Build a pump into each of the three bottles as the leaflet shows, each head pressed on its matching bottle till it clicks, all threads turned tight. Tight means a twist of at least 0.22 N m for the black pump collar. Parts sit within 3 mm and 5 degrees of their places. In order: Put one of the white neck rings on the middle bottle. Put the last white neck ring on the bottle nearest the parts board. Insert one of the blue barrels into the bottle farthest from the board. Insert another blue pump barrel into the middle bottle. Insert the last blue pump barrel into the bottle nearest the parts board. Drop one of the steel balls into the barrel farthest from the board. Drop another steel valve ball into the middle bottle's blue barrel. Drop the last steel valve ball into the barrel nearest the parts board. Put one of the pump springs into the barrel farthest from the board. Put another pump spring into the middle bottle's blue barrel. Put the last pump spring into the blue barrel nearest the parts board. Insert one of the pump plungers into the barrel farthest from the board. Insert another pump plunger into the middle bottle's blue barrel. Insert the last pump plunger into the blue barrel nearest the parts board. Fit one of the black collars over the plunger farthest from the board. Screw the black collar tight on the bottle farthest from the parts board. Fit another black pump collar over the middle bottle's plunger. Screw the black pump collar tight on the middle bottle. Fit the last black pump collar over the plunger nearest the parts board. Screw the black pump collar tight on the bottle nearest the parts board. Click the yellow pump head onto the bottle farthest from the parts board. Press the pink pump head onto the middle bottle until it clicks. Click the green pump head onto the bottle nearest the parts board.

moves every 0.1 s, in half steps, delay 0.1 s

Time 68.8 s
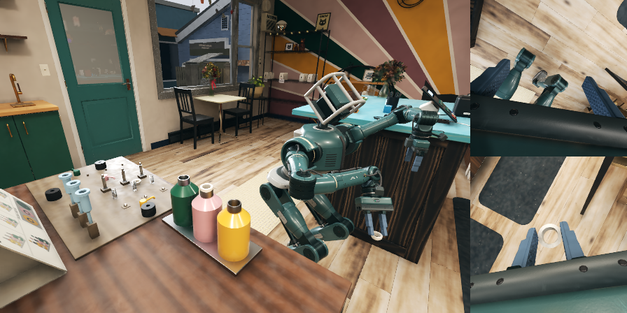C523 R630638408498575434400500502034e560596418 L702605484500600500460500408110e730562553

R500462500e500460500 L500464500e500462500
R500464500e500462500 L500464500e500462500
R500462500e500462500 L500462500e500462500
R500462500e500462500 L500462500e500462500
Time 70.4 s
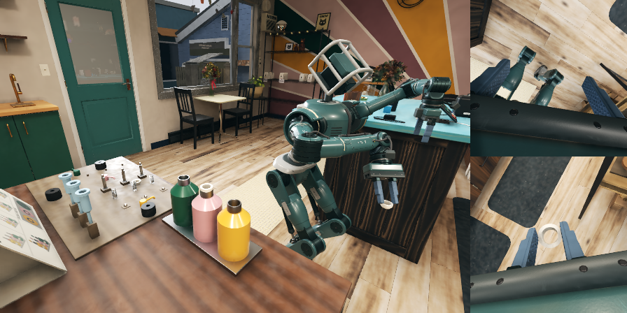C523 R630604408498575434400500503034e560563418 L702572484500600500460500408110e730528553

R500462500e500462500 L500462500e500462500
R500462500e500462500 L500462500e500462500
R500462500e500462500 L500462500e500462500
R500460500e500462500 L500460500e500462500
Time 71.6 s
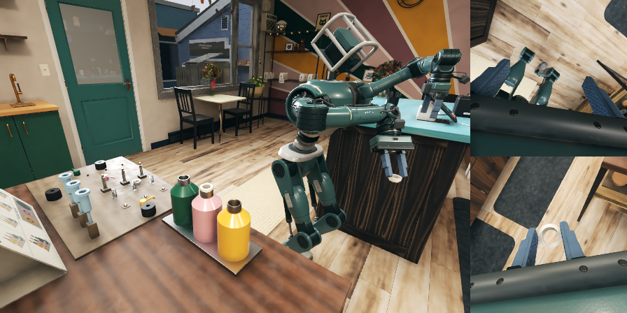C523 R630580408498575434400500502034e560538418 L702548484500600500460500408110e730504553

R500462500e500462500 L500462500e500462500
R500462500e500462500 L500464500e500462500
R500462500e500462500 L500462500e500462500
R500464500e500462500 L500464500e500462500
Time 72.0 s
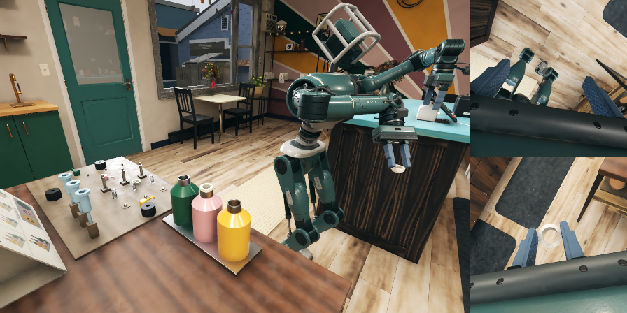C523 R630571408498575434400500502034e560530418 L702539484500600500460500408110e730495553

R500468500e500464500 L500468500e502464501
R500476500e500468500 L500474500e504468499
R500482500e500478500 L500482500e502476501
R500490500e500488500 L500490500e500486500
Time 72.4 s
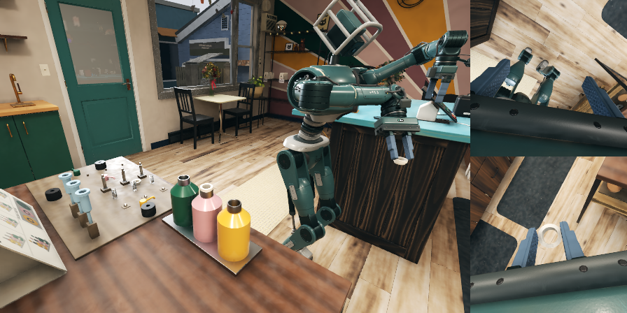C523 R630565408498575434400500503034e560522418 L702533484500600500460500408110e731488553

R500494500
hold
hold
B500499499
B499495496
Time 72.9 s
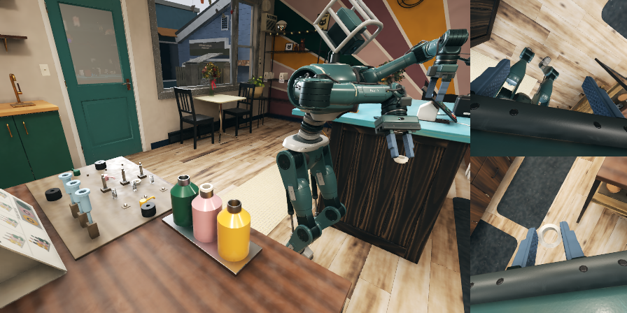C523 R630564408498575434400500502034e560520418 L702532484500600500460500408110e731486553

R500500500 B499491491
B498486486
B498481482
B497477478
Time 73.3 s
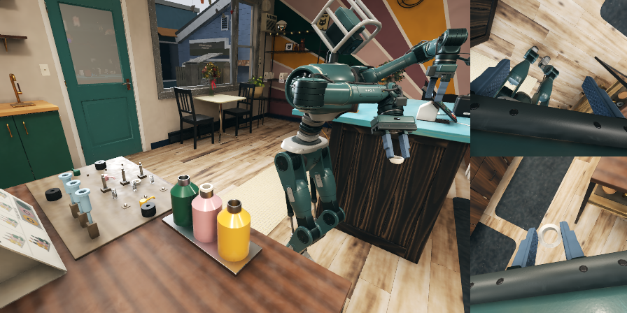C523 R624564406496575434400500505034e554520418 L698532480500600500458500409110e728486548

B497473474
B496470471
B496468468
B495466466
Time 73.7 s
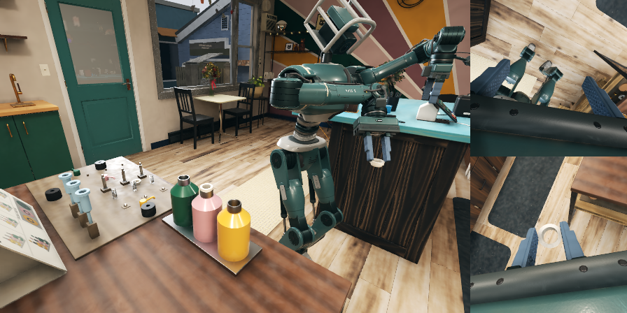C523 R604564400492575435401500512034e535520417 L683532468500600500451500413110e719486533

B495464464
B495463464
B495463464
B495463464
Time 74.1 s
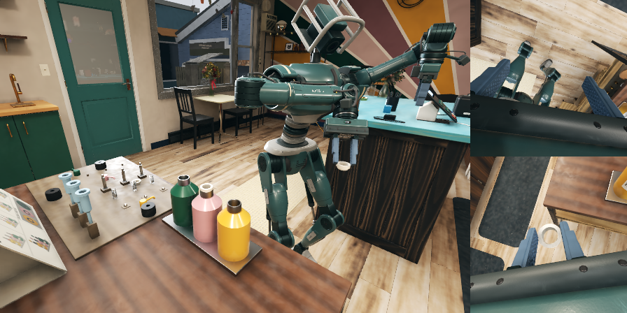C523 R576564394485575436403500523034e509520418 L662532453500600500442500419110e704486514

B495464465
B496466466
B496468469
B496470471
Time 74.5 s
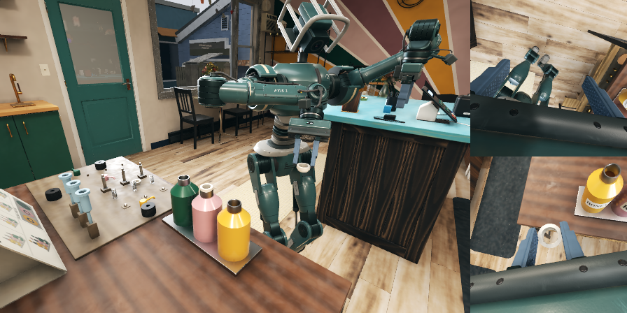C523 R547564390478575438406500533034e483520422 L638532440500600500434500425110e687486497

B496474475
B497478478
B498482482
B499487487
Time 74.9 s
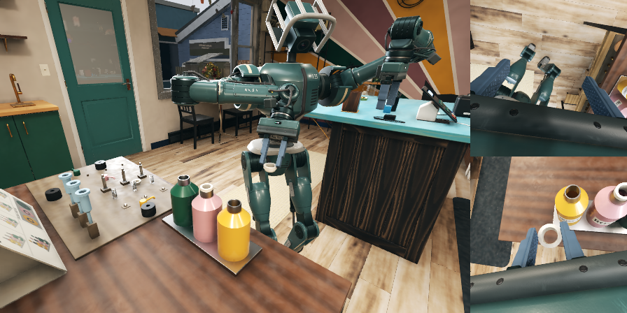C523 R525564390473575440409500540034e464520426 L620532432500600500428500431110e673486485

B499491492
B500496496
hold
hold
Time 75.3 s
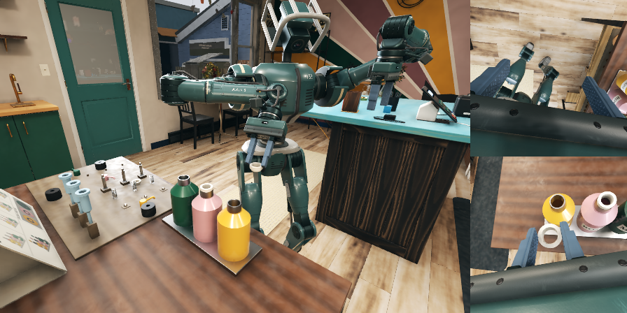C523 R517564390472575441410500543034e457520428 L613532430500600500426500433110e668486481

hold
hold
R490502493
R480508484
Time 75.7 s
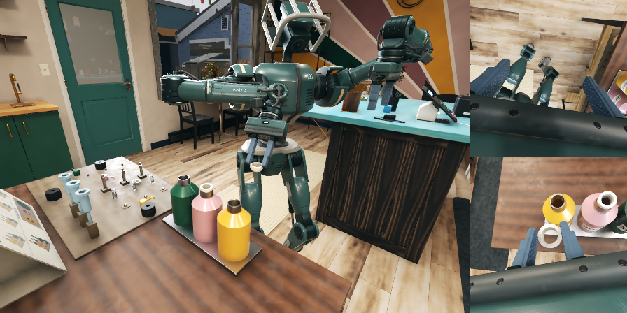C523 R517564390471575441410500543034e457520428 L614532430500600500426500433110e668486481

R467530476
R460552474
R461554476
R470542483
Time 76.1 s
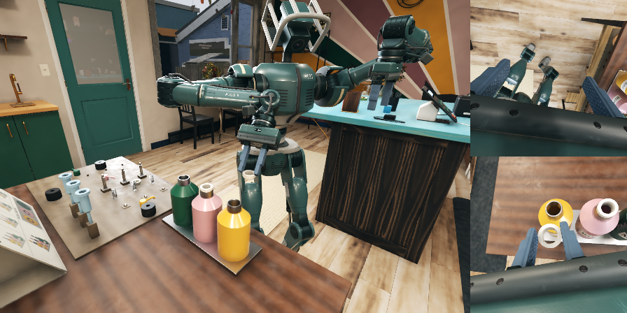C523 R511570386471576441410500543034e452523432 L614532430500600500426500433110e668486481

R484522491
R494508498
hold
hold
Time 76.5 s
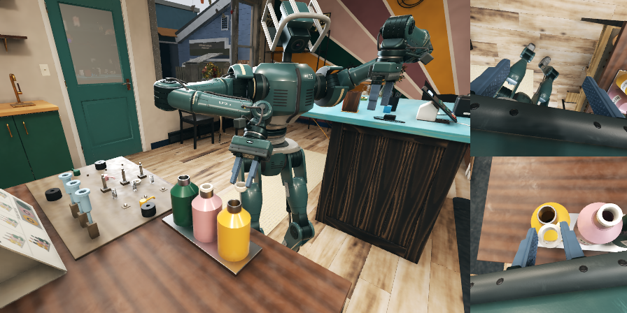C523 R507576383472576441410500543034e449525434 L614532430500600500426500433110e668486481

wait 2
R502498499
hold
R502498499
hold
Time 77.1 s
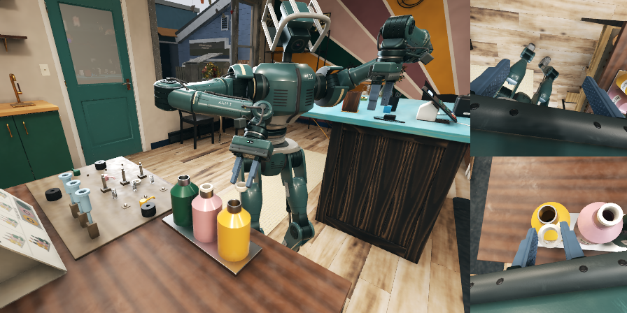C523 R507576383472576441410500543034e450525434 L614532430500600500426500433110e668486481

hold
hold
R491502483
R484506464
R481508459
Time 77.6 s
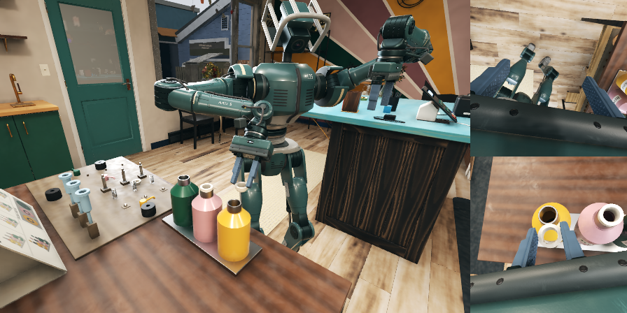C523 R507576382472576441410500543034e449525434 L614532430500600500426500433110e668486481

R483506466
R487506473
R491508481
R495510490
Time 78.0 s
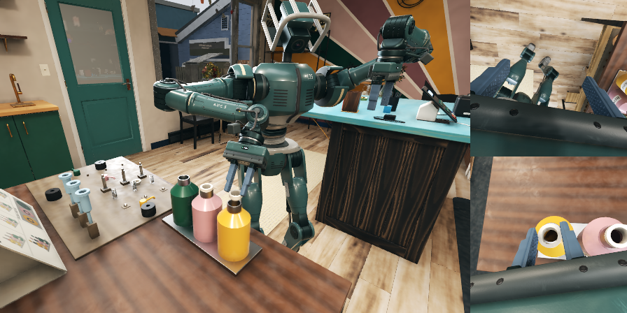C523 R503578374472576441410500543034e449526435 L614532430500600500426500433110e668486481

R499512498
R500516500
R500516500
R500510500
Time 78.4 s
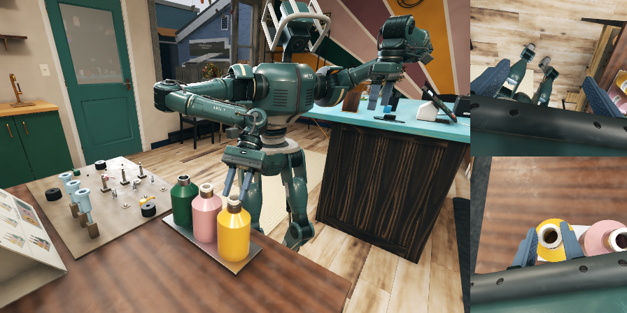C523 R503580373472576441410500543034e449527435 L614532430500600500426500433110e668486481

hold
hold
R500500500500500500514
hold
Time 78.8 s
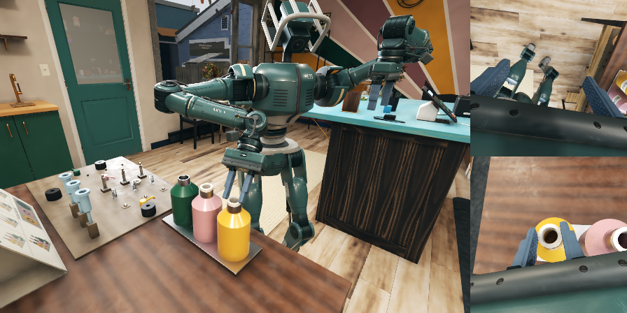C523 R503582373472576441410500543034e449527435 L614532430500600500426500433110e668486481

hold
hold
R500496500
R497478503500504500500
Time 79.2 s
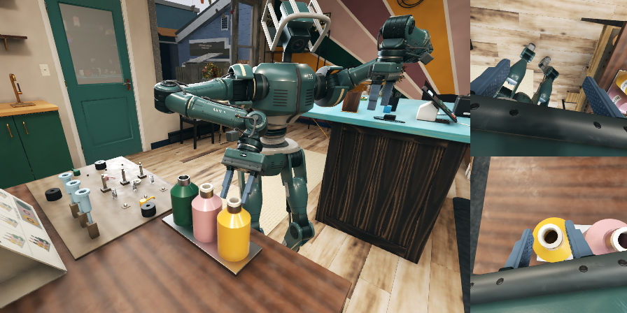C523 R503582373472576441410500543048e449527435 L614532430500600500426500433110e668486481

R489460509502510499500
R464454531507520496500
R435460558512532493500
R413476575513540491500e450486558
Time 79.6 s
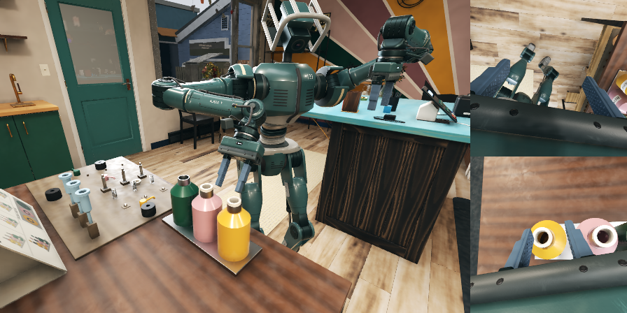C523 R497574378467578447415500552048e447525437 L614532430500600500426500433110e668486481

R404492584514542489500
R401506588512542489500
R401514588512544489500
R403518588512544487500
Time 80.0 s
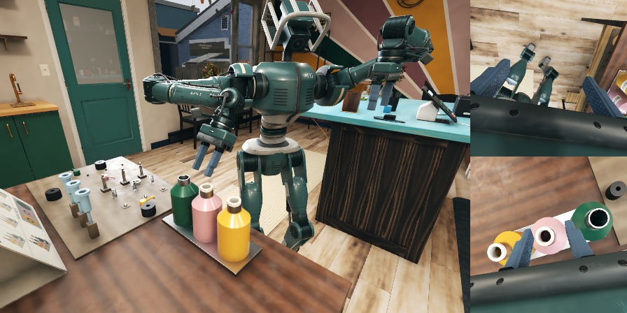C523 R477573396461585465435501576048e435523452 L614532430500600500426500433110e668485481

R406520587510544486500e458508607
R406524587508544486500e466510615
R406526585508544486500e475512620
R407528583506542485500e487508621
